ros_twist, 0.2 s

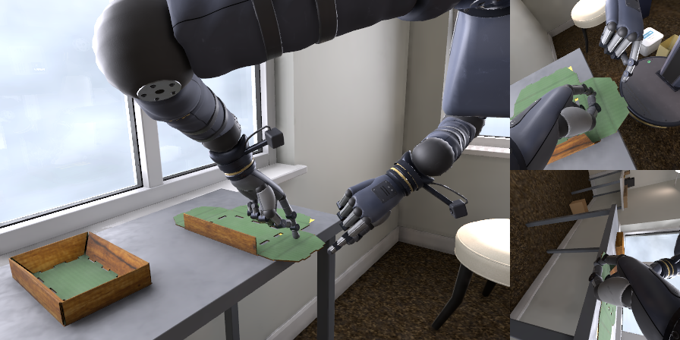R 298 -1 790, 65 -4 -76, 13 99 7, 0, tips 33 78 95, 29 110 121, 5 40 64, -10 37 59, -22 38 55. L 392 120 808, -22 24 -95, 6 97 23, 0, tips 33 -78 95, 29 -110 121, 5 -40 64, -10 -37 59, -22 -38 54. Camera 18 675 1115, 57 -78 -25, -81 -58 -4

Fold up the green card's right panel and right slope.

right_twist: {linear: {x: 0.046, y: 0.000, z: -0.053}, angular: {x: 0.00, y: 0.00, z: -0.01}}
right_gripper: {position: 0.000}
right_thumb: {thumb_x: 0.000, thumb_y: 0.000, thumb_z: 0.000}
right_index: {index_x: 0.000, index_y: 0.000, index_z: 0.000}
right_middle: {middle_x: 0.000, middle_y: 0.000, middle_z: 0.000}
right_ring: {ring_x: 0.000, ring_y: 0.000, ring_z: 0.000}
right_little: {little_x: 0.000, little_y: 0.000, little_z: 0.000}
left_twist: {linear: {x: -0.001, y: 0.016, z: -0.066}, angular: {x: 0.00, y: 0.00, z: 0.00}}
left_gripper: {position: 0.000}
left_thumb: {thumb_x: 0.000, thumb_y: 0.000, thumb_z: 0.000}
left_index: {index_x: 0.000, index_y: 0.000, index_z: 0.000}
left_middle: {middle_x: 0.000, middle_y: 0.000, middle_z: 0.000}
left_ring: {ring_x: 0.000, ring_y: 0.000, ring_z: 0.000}
left_little: {little_x: 0.000, little_y: 0.000, little_z: 0.000}
